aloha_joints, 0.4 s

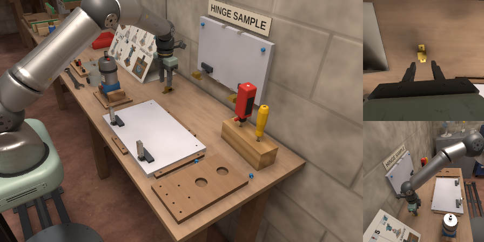R joints 4 50 31 76 -26 61 23, 646 152 56, 0 1 -100, 12 -99 -1, 40. Torso joints 450. Camera 90 -778 624, 46 67 -58, 83 -56 1
[0.069, 0.865, 0.533, 1.325, -0.446, 1.071, 0.405, 0.37, 0.450]

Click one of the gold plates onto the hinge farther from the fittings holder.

[0.033, 0.900, 0.526, 1.257, -0.455, 1.095, 0.402, 0.37, 0.450]
